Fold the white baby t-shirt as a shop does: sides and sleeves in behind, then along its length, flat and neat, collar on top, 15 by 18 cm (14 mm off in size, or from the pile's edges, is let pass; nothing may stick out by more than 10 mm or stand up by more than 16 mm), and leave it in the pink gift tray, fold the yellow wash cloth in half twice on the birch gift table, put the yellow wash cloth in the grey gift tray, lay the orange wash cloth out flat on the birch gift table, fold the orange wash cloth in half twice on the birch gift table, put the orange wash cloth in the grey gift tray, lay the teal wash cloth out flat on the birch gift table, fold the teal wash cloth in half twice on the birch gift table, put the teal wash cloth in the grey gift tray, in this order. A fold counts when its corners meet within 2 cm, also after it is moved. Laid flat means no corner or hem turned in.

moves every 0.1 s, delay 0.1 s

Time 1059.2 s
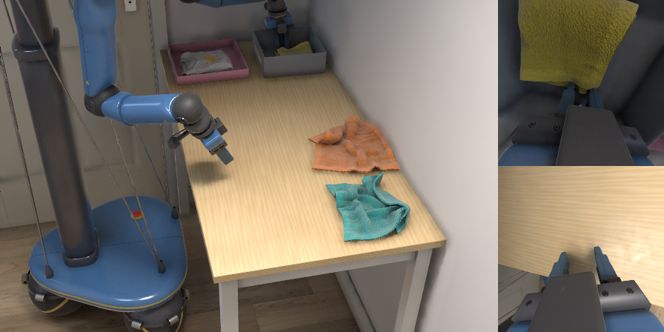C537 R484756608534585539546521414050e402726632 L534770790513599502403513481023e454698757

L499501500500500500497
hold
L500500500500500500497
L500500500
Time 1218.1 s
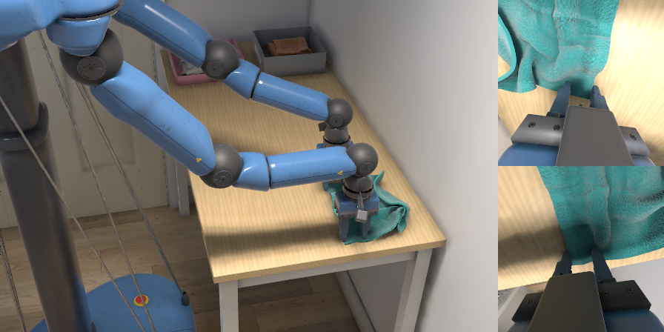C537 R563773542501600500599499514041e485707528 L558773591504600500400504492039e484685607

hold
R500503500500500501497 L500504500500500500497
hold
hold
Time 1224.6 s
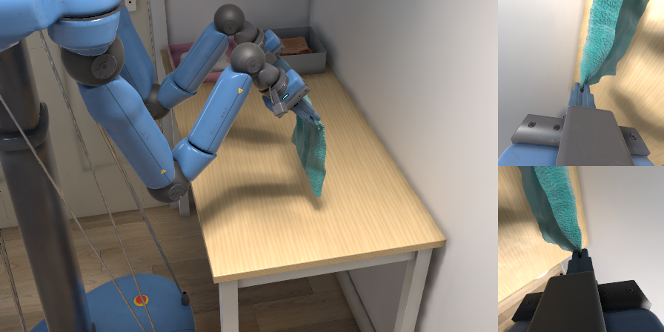C537 R539705569567573513572432514005e455722534 L529705621567573513428568486005e438722621

hold
hold
hold
hold
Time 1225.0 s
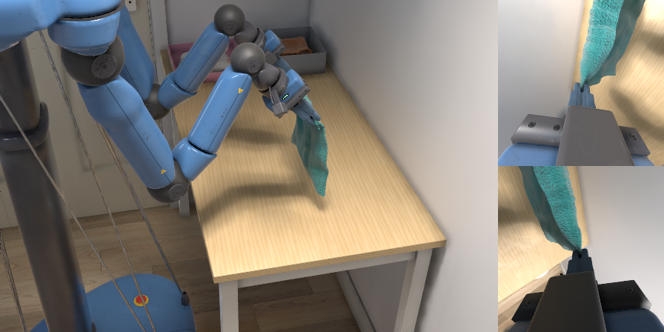C537 R539705569567573513572432514005e455722534 L529705621567573513428568486005e438722620

hold
hold
hold
hold
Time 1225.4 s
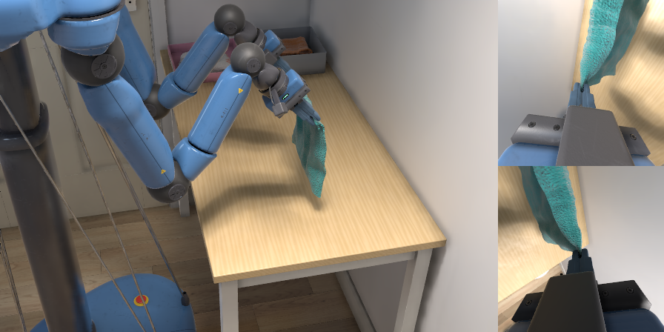C537 R539705569567573513572432514005e455722534 L529705621567573513428568486005e438722620

hold
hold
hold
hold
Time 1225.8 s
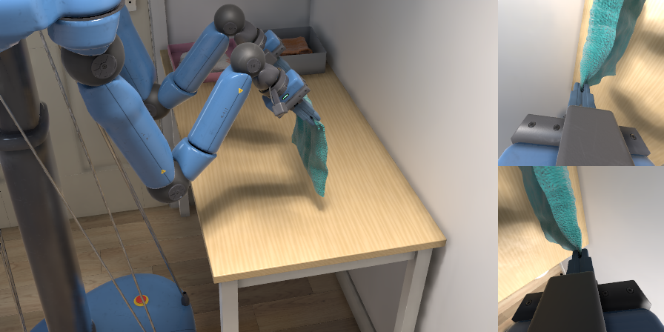C537 R539705569567573513572432514005e455722534 L529705621567573513428568486005e438722620

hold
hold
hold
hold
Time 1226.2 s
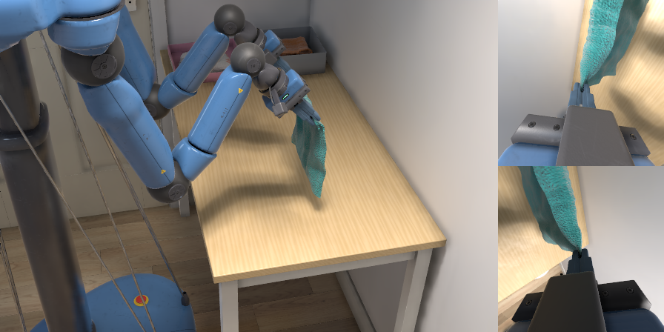C537 R539705569567573513572432514005e455722534 L529705621567573513428568486005e438722620

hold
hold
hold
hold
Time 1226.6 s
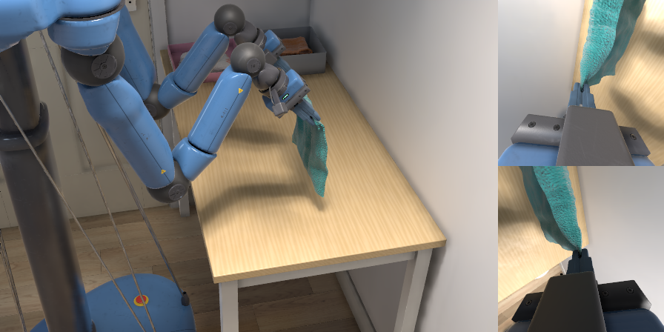C537 R539705569567573513572432514005e455722534 L529705621567573513428568486005e438722620

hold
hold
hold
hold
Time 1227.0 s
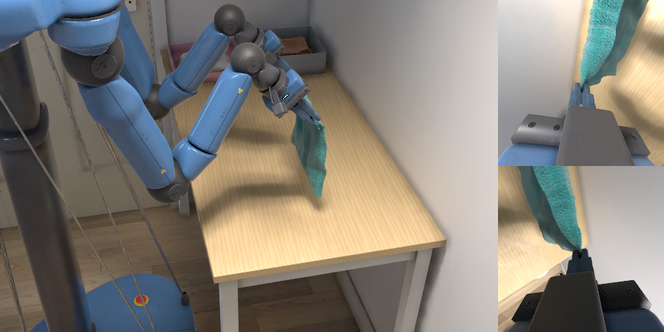C537 R539705569567573513572432514005e455722534 L529705621567573513428568486005e438722620

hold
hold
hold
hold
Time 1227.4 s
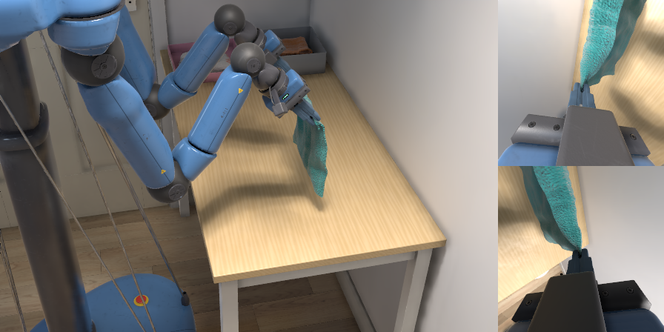C537 R539705569567573513572432514005e455722534 L529705621567573513428568486005e438722620

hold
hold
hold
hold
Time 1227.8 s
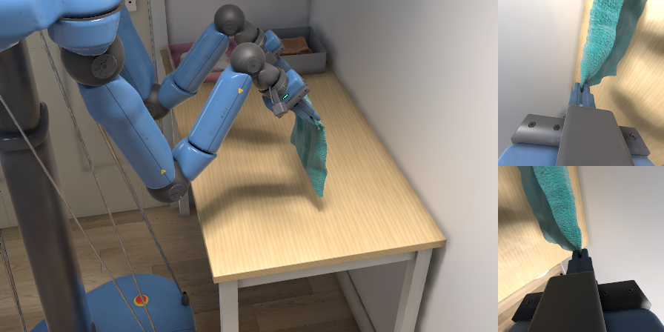C537 R539705569567573513572432514005e455722534 L529705621567573513428568486005e438722620

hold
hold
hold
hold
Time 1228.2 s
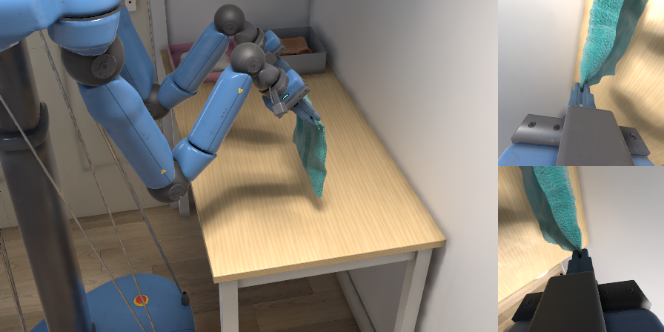C537 R539705569567573513572432514005e455722534 L529705621567573513428568486005e438722620

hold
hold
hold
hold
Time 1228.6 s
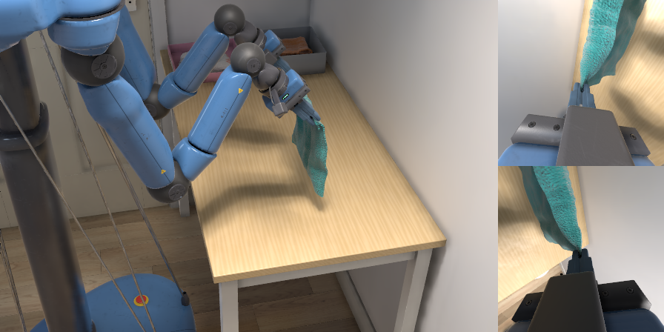C537 R539705569567573513572432514005e455722534 L529705621567573513428568486005e438722620

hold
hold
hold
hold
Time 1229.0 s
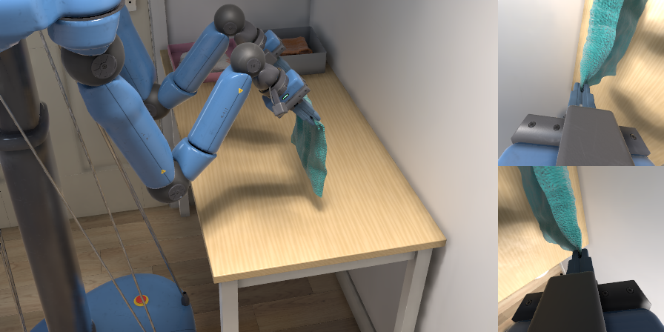C537 R539705569567573513572432514005e455722534 L529705621567573513428568486005e438722620

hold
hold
R500504500 L500504500
R500509500500500501500 L499509500500500501500
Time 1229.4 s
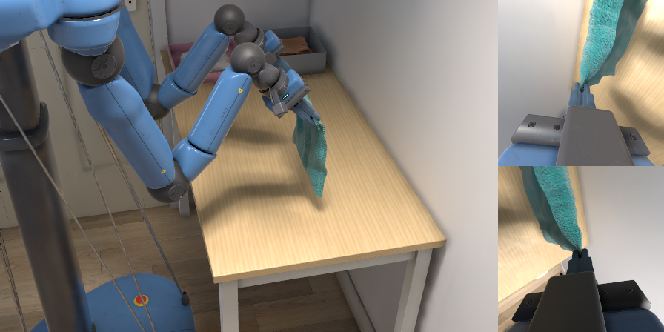C537 R539705569567573513572432514005e455722534 L529705621567573513428568486005e438722620

R499514499 L498514500500500502500
R498518499499500502500 L498517500500500502500
R497521499499500503500 L498520499499500502500
R496522499499500503500 L496522499499500503500
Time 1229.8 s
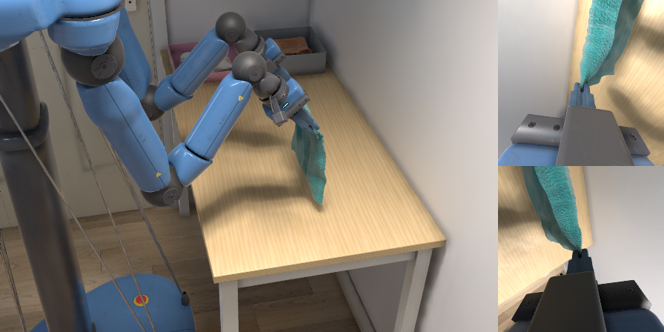C537 R539713569564576512574435515005e451723532 L528713620564576512426565485005e433724621

R494522498499500503500 L494522499499500503500
R491521499499499504500 L490521498499500504500
R487520498500499505500 L487520497499500504500
R485519497500500505500 L485519497499500505500
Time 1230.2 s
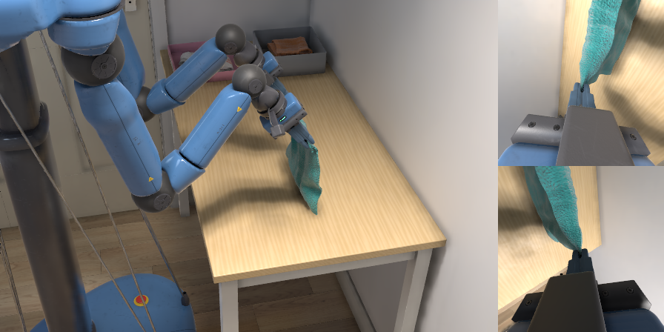C537 R536722568560579512577439516005e447725529 L525722620560579512423561485005e429725622

R483518496499500504500 L484519497499500505500
R483518496499500504500 L483519496499500505500
R484518496499500505500 L483518496499500505500
R484519497499500505500 L484518497499500505500
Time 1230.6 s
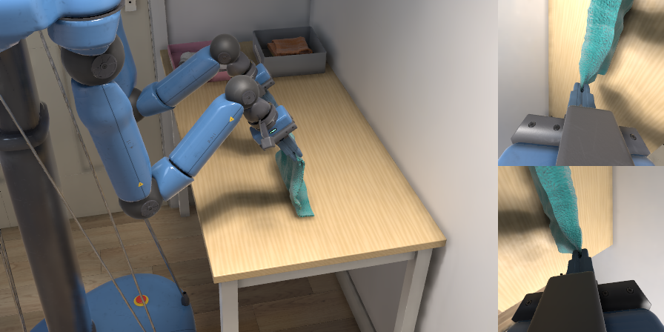C537 R528731566554583511582445516005e439726525 L517731618554584510418555484005e420726623

R484519497499500505500 L485518497499500505500
R484518497499500505500 L484518497499500505500
R484518497499500505500 L484518497499500505500
R484517497499500505500 L484518496499500505500
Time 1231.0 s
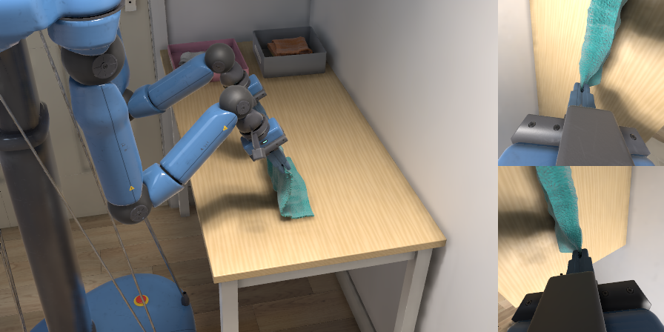C537 R522738565549587510585450517005e435727523 L511738617548587509415549483005e415727624

R483517496499500505500 L483517496499500505500
R483517496499500505500 L483517497499500505500
R484518497498500506500 L484517497499500505500
R484518497498500506500 L483518496499500506500
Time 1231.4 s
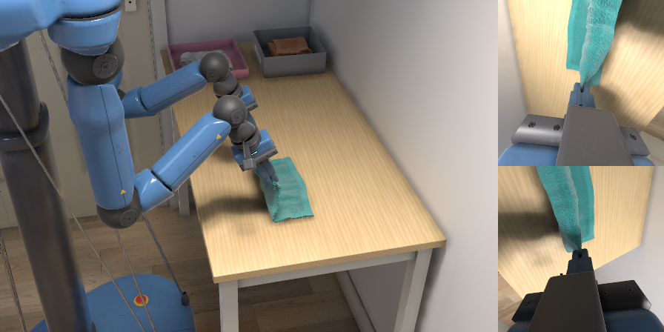C537 R514746564542590508589457518005e430727519 L504746616542590508411543482005e409727625

R483519497499500506500 L484519496499500506500
R483519497499500506500 L484519497498500506500
R484518496499500506500 L483518497498500506500
R484517496499500506500 L483518497499500506500
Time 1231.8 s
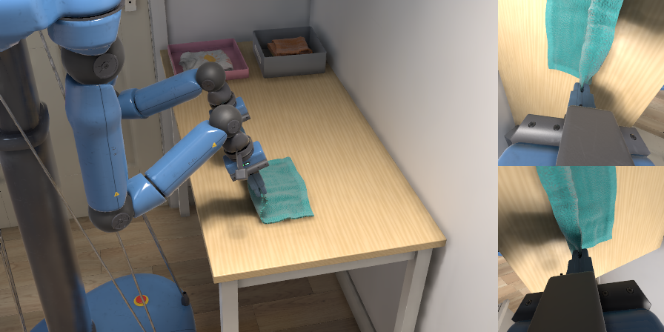C537 R507754563534594507592465518005e426727517 L497754614534594506408534482005e404727626

R483517496499500507500 L483516496499500506500
R482515496499500507500 L482515496499500507500
R481512496498500507500 L481513496498500508500
R480511496498500509500 L480511496498500509500
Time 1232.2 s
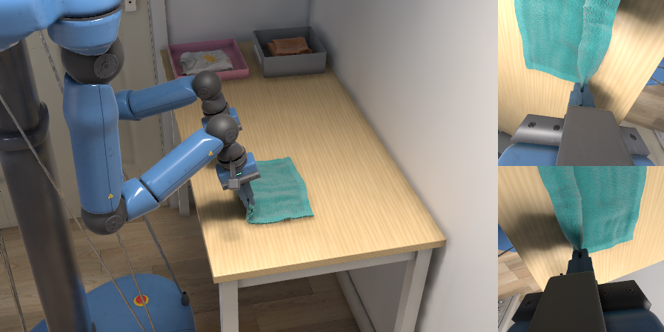C537 R499761561525597505595475519005e423727514 L489762613524597505405525481005e400727627

R479510496498500510500 L479509496498500510500
R478508496498500511500 L479508495498500511500
R479507496498500511500 L479507495498500511500
R481505496498500509500 L481505496498500509500
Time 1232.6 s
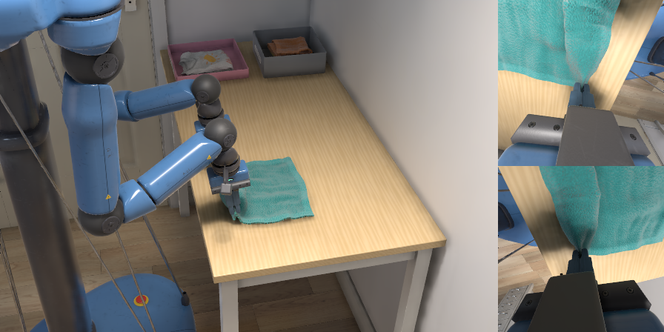C537 R489766559508600502598492519005e421727513 L479766610508600502402508481005e399726627

R485503497498500507500 L484503497498500507500
R489502498499500505500 L489502498498500505500
R494501499499500503500 L494501499499500503500
R498500499
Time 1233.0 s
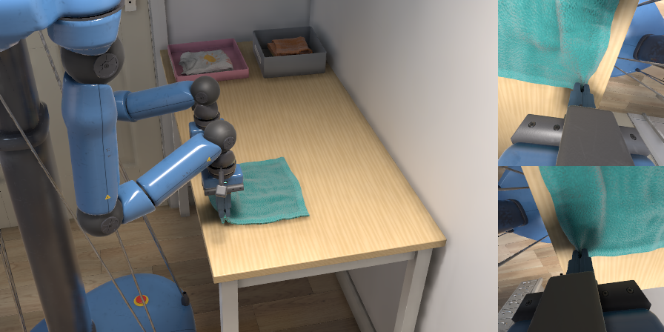C537 R484767558500600500598500519005e421727513 L474767610500600500402500480005e398726627

hold
hold
R500502500 L501502500
R500505500 L501505500
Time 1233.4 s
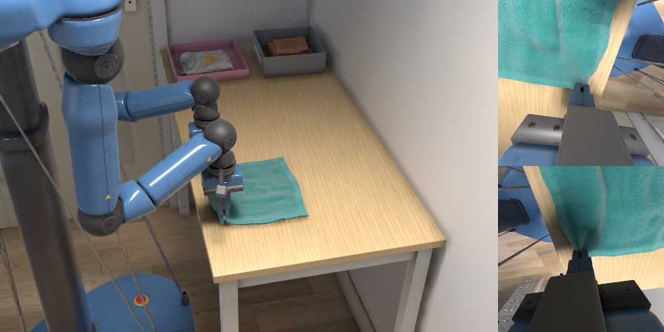C537 R484767558500600499598500519005e421727513 L474767610500600500402500481005e398726627

R501508500 L501507500
R502509500 L502508501
R505508501 L505508501
R507507502 L507507501
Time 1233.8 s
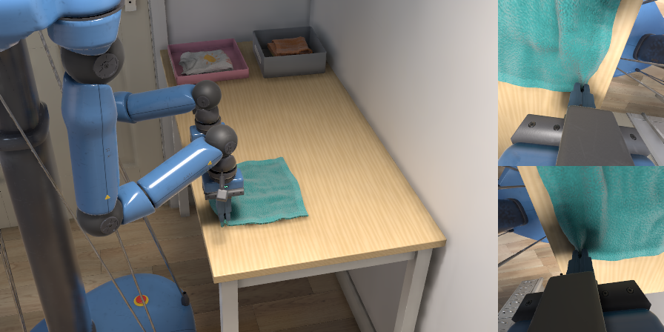C537 R485771558500600499598500519005e421727513 L474770610500600500402500480005e398726627

R507505502 L506506501
R505503501 L505503501
R503501500 L503501501
R501501500
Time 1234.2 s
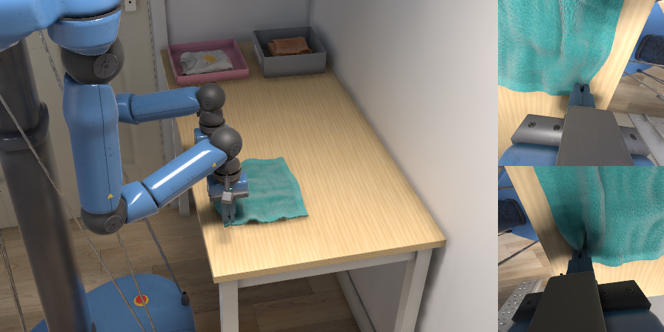C537 R487772559500600499598500520005e423727514 L477772610500600499402500481005e400727627

hold
hold
R498501500500500500536 L498501500500500500535
R495501499 L495501499
R492501498 L492501498
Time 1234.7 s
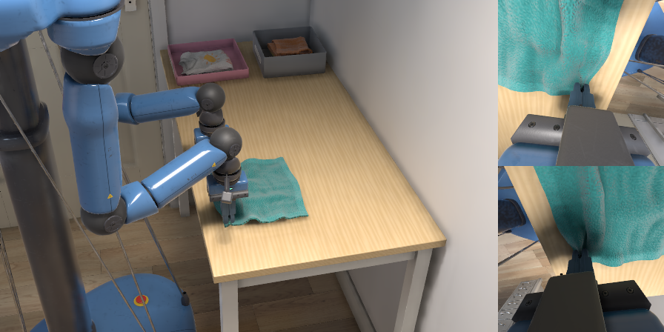C537 R487772559500600500598500519005e422727514 L477772610500600499402500481005e400727627

R489501497 L489501498
R488500497 L487501498
R489501498 L489501498
R492501499 L491501498
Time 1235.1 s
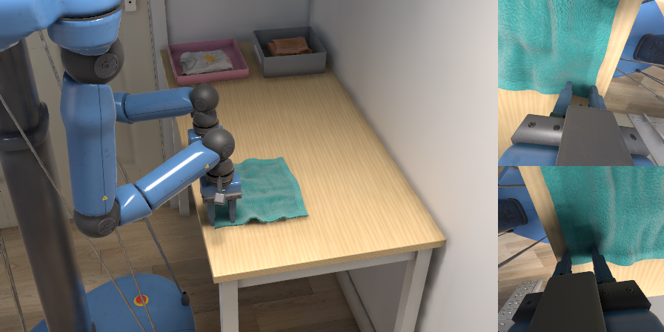C537 R482773557500600500598500520041e418726511 L472773609500600500402500481040e395726628

R494501499 L494501499
R496500499
L498500500
hold
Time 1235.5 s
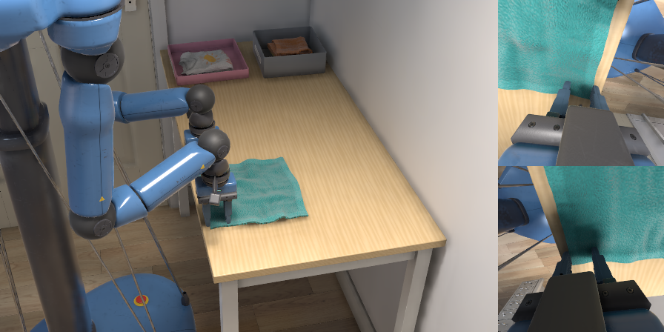C537 R480773557500600499598500519041e417726510 L470773609500600499402500481040e393726629

hold
hold
R500496500 L500497500
R500491500 L500492500
R501486500 L500486500
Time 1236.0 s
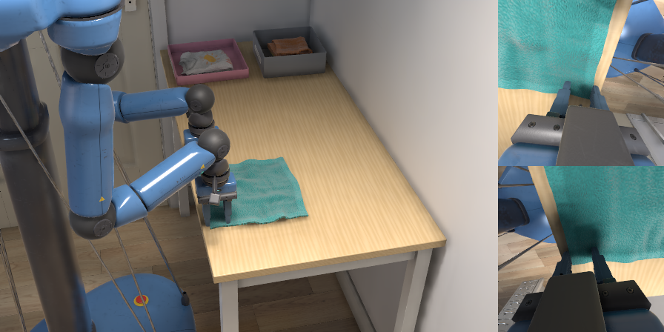C537 R480771557500600499598500519041e418726510 L470772609500600499402500481040e394726629

R501482500 L501481500
R502480500 L502480500
R503482500 L503481500
R503485500 L503485501
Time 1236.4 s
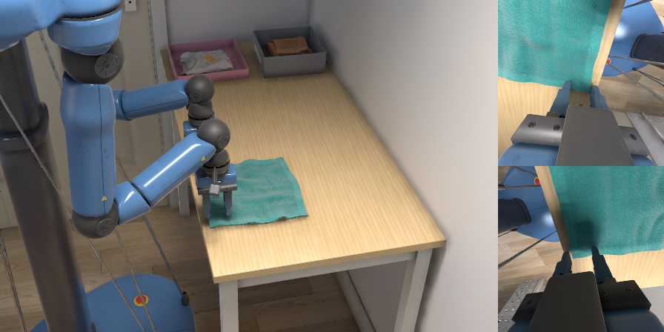C537 R481764557500600500598500520041e420726512 L470764609500600499402500481040e396726628

R503489501 L503489501
hold
R500499500 L500498500
hold
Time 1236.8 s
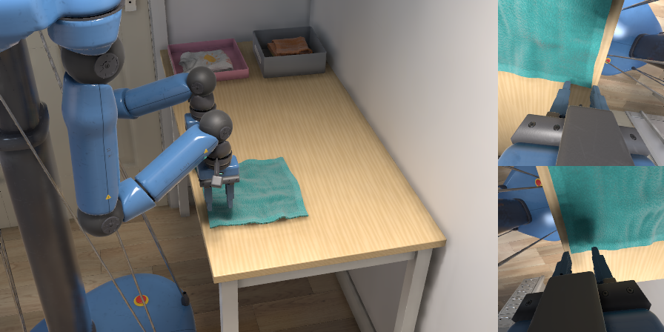C537 R482760557500600500598500520041e421727513 L471760609500600499402500481040e398726627

hold
R507500501501500499497 L507500502501500499500
R515500502501500497500 L516500504501500497500
R524500504501500495500 L524501505501500495500
R531501505501500494500 L530502507501500495500
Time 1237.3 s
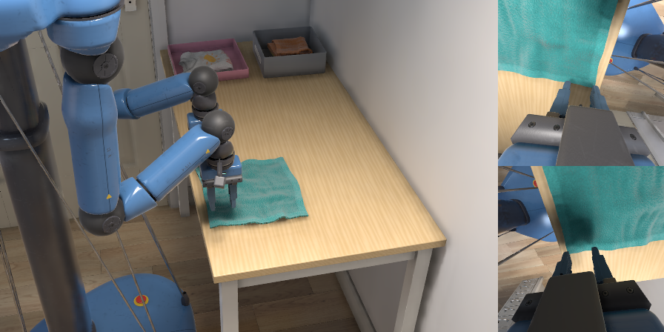C537 R486760558503600501598497519041e423727515 L476760610503600500402503481040e401727626

R536501506501500494500 L536501508501500494500
R540501507501500494500 L539501509501500494500
R541502507501500497500 L540502509501500497500
R541502506500500501500 L541502510500500501500
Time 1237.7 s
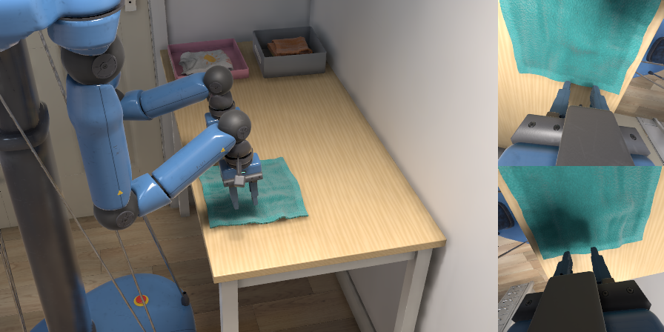C537 R500761560510599502598489519038e430727519 L490761613510599501402510481040e409727625

R541502506499500502500 L541502509500500502500
R541502507499500502500 L540502509500500502500
R537501507500500502500 L536501508500500502500
R532501505500500502500 L532501507499500502500
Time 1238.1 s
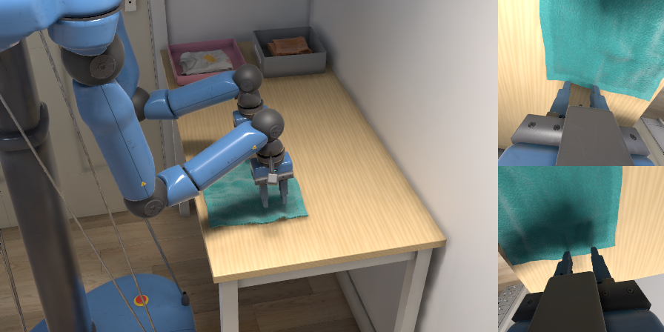C537 R519762563508600501598492520038e446725527 L508762617508600502402508481040e427725623

R525501504 L525501506
R518500503500500501500 L517500504500500501500
R509499501 L508500502
R502499500
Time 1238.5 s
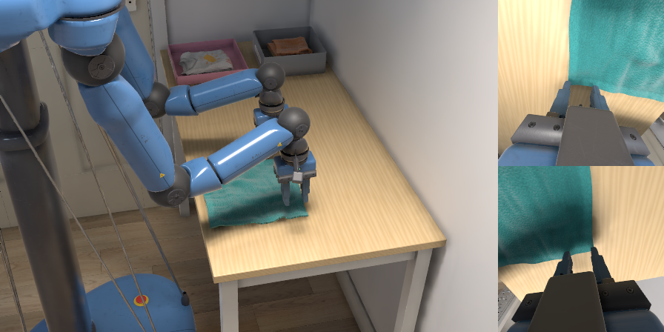C537 R530762565505600501598495520038e457722531 L519762620505600501402505481040e439722623

L500499500
hold
hold
hold
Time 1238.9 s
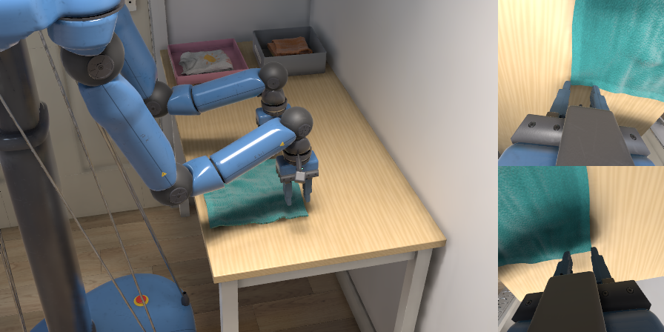C537 R531762565505600501598495520038e457722532 L520762620505600501402505481040e439722623

R501504501 L500504500
R501508501499500501500 L500508499500500501500
R501512500499500503500 L499512499499500503500
R501515500499500504500 L500515499499500504500
